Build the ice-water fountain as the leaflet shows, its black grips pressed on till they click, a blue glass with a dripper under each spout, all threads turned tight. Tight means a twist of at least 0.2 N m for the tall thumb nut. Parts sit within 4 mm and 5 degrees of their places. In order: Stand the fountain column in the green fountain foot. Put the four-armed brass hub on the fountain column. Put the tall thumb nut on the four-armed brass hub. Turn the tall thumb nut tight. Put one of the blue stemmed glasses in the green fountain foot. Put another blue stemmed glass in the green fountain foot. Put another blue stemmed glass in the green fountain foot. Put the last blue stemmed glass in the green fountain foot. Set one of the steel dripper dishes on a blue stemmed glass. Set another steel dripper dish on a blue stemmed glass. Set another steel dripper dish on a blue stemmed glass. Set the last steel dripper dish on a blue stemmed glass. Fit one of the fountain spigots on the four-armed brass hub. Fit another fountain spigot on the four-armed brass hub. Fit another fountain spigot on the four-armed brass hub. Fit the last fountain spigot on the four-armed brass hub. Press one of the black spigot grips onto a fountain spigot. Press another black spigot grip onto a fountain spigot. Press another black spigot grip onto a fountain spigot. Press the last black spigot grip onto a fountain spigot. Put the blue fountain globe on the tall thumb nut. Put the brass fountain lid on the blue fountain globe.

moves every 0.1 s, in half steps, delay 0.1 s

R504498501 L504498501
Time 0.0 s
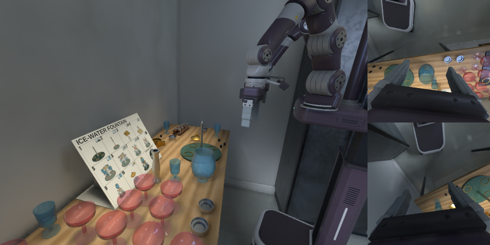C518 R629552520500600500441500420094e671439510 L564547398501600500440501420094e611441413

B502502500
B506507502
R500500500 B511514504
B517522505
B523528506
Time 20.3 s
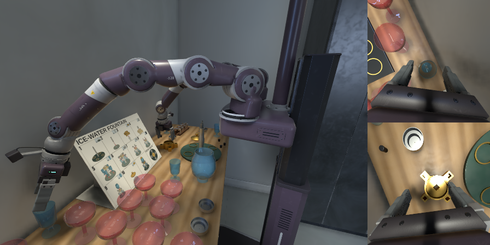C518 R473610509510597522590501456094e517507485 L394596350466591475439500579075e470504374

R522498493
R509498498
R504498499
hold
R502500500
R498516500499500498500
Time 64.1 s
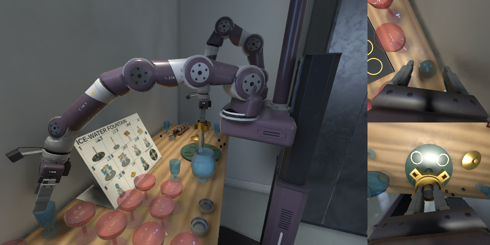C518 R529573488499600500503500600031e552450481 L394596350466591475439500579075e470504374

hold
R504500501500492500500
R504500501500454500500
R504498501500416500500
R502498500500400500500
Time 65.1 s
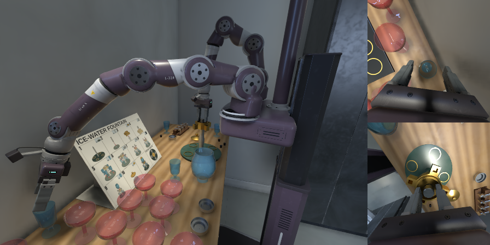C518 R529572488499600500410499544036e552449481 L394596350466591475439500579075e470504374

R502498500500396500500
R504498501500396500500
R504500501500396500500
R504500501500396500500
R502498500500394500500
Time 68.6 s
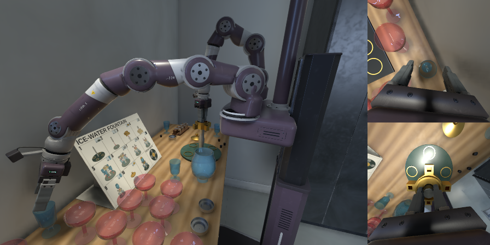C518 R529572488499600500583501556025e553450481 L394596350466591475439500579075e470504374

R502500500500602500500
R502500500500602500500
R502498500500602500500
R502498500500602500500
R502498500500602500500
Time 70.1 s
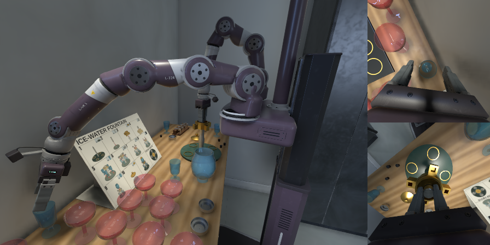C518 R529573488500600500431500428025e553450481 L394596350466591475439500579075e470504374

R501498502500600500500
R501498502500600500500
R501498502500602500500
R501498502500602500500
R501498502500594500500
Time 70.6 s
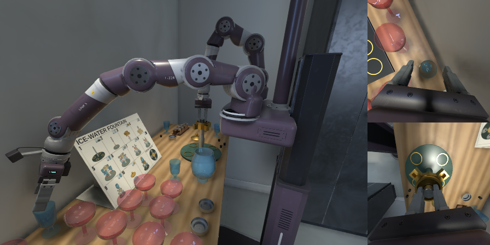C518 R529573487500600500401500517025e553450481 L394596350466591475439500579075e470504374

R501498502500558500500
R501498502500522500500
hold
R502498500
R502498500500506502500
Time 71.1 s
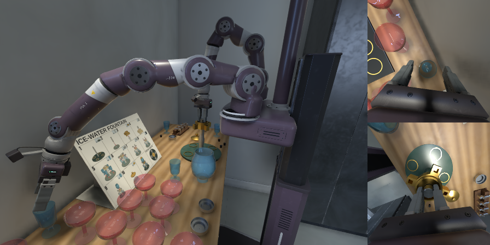C518 R529573488500600500414500550025e552450481 L394596350466591475439500579075e470504374

R502498500500528502500
R502498500500548500500
R502498500500536500500
R501498502502514500500
hold
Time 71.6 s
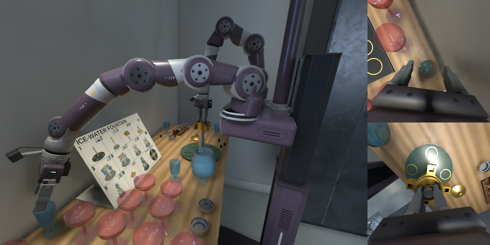C518 R529573488499600500428500569026e553450481 L394596350466591475439500579075e470504374

hold
R501498502500502500540
R501498502500502500540
R504498501500500500540
hold
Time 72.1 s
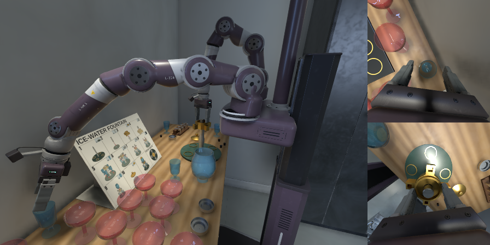C518 R529573488500600500429500570067e552450481 L394596350466591475439500579075e470504374

hold
hold
R502496500
R504478501
R507462506500500502500
R516462525497502503500
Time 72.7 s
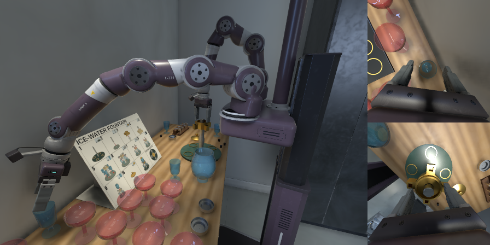C518 R529571488500600500428500570074e554448480 L394596350467591475439500579075e470504374

R529474547495504503500
R542494569495508505500
R551512585492512506500
R555522594492514506500
R558526597494516507500
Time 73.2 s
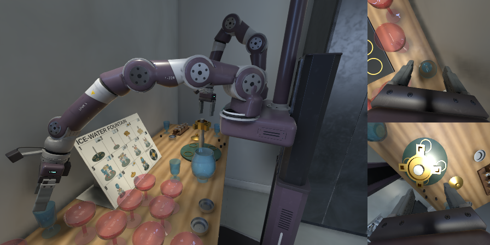C518 R537566502495600495433500574074e564445489 L394596350467591475439500579075e470504374

R558530597496518507500
R558534597496518507500
R556536597493520513500
R555536594489520518500
R553536594485518525500
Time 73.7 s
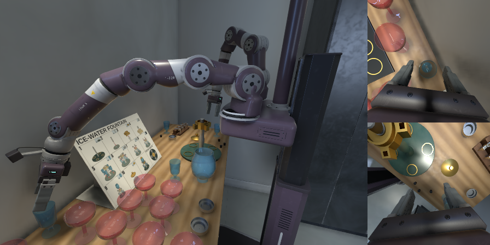C518 R552574529484598489446500584074e574455509 L394596350467591475439500579075e470504374

R549538593484516531500
R546540588485516533500
R541540581485514533500
R532544562490508524500
R524548543497506514500
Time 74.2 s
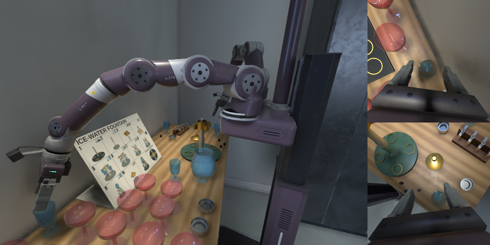C518 R564584553455586478458501591074e592475531 L394595350466591475439500579075e470504374

R513546522500504506500
R505538505
R500522498
hold
R502500499500500500500
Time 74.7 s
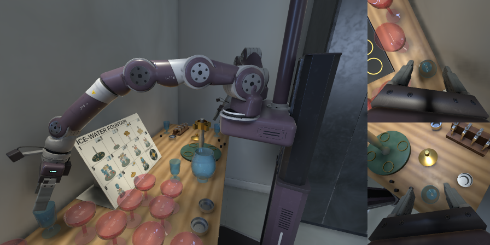C518 R567595559449583478460500592074e596488537 L394595351466591475439500579075e470504374

hold
hold
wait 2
R500498498
R499498496
hold
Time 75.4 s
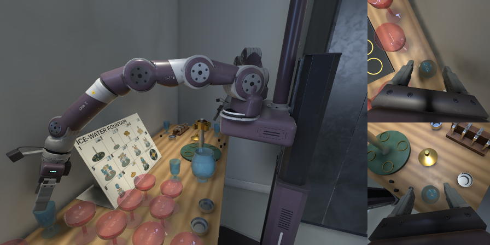C518 R567595559449583478460500592074e596488537 L394595350466591475439500579075e470504374

hold
R502498500
hold
R502508500
R502524500
R504534501
R504536501
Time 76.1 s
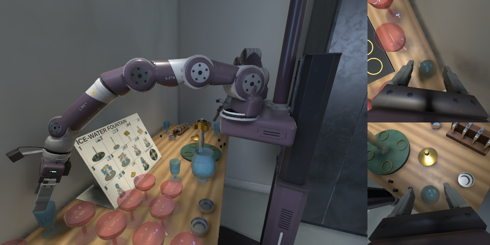C518 R567598559449583477460501592074e596490538 L394595350466591475439500579075e470504374

R502536500
R500534500502502500500
R500524498
R503510497
R502500499
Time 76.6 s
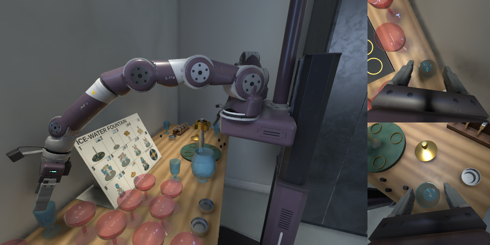C518 R567607560448583478461500592074e597499540 L394595351466591475439500579075e470504374

hold
hold
R500498498500500500460
R500498498500500500460
R502498499500500500460
R502498500500500500490
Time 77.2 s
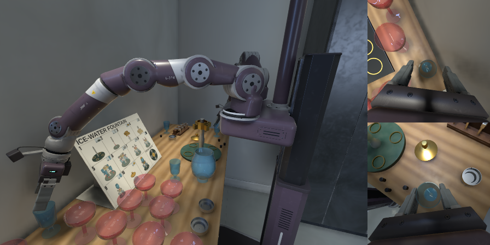C518 R567607559448583478461500592053e596499539 L394595350466591475439500579075e470504374

R502488499500500500490
R501468494500500500490
R500456477500492500500
R496456450500476500500
R495464420500458500500
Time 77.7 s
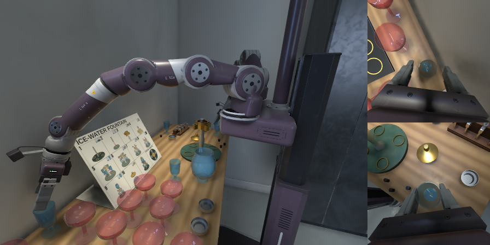C518 R567602558449583477459500591053e596493538 L394595351466591475439500579075e470504374

R494472400498440501500
R495478389496426501500
R495484387498418500500
R494490387498414500500
R491492388498414500500
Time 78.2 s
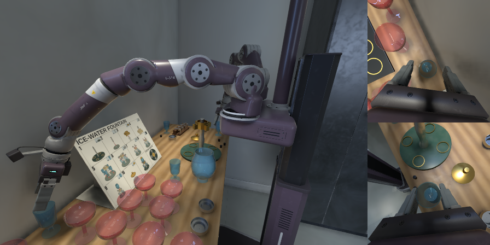C518 R565595531470583453416500554053e586483532 L394595351466591475439500579075e470504374

R488498394498420500500
R479504402498428500500
R471510420498442501500
R466516440498460501500
R467518459500478502500
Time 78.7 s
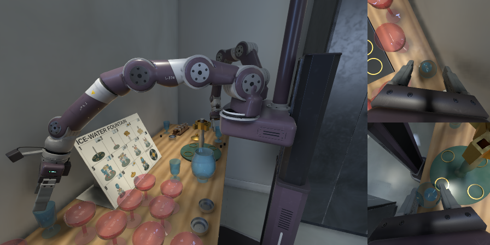C518 R560596504509583445401501486053e563481522 L394596350466591475439500579075e470504374

R470518474500490502500
R479514486
R491506496
R498500500500502500500
hold
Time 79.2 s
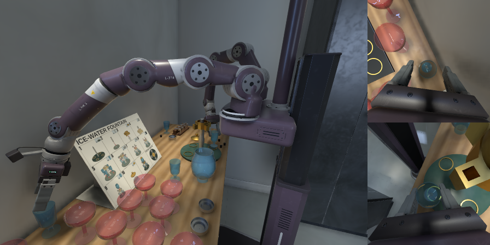C518 R552600497514583446403501475053e554485517 L394596350466591475439500579075e470504374

hold
R495504497 L502516500498498500500
R487508495 L502534500
R491510496 L500540500
R496512499 L500538500500500502500
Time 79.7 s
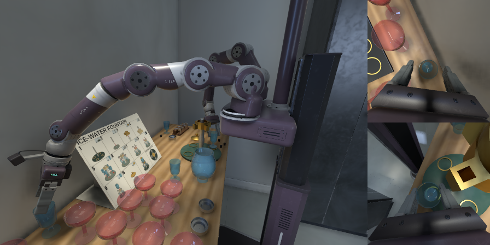C518 R551601496514583446403501476053e553486516 L394600350467591474438501579075e470508374

R502512500 L504536501
R504510501 L504530501
R502506500 L502516500
R502502500
hold
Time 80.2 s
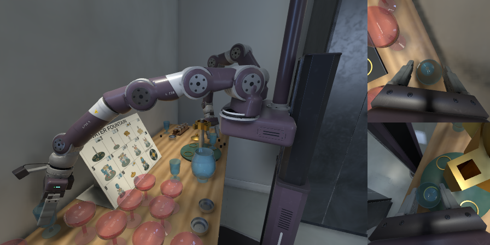C518 R550604496514583446403501476053e552489517 L394609350467591473438500579075e470518374

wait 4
L502496500
hold
hold
R502502500500500500514 L502498500500500500460
L502496500500500500460
L502496500500500500460
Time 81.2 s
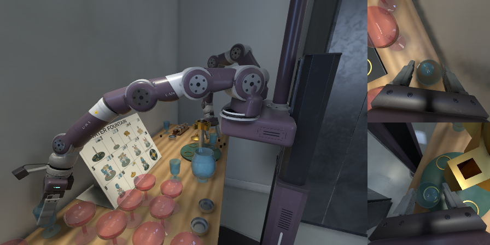C518 R550604496514583445403501476067e552489517 L394609350467590473438500579056e470518374

L502496500500500500490
R501496502 L504492499500500500490
R499482510 L504476501500500500490
R497468522 L504456501500498500500
R494456532502500500500 L510434502500492500500
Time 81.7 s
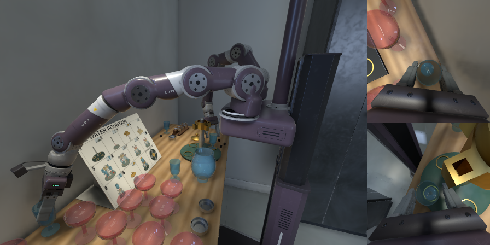C518 R549602498514583446403501476067e552488517 L393606350467591473438500579054e470516374

R494448540506500501500 L516418502503486497500
R489442553521500505500 L526406504505482495500
R486436564541500510500 L536404505505478495500
R484432572552500513500 L549408510506474493500
R483432574556502514500 L564416516506470491500
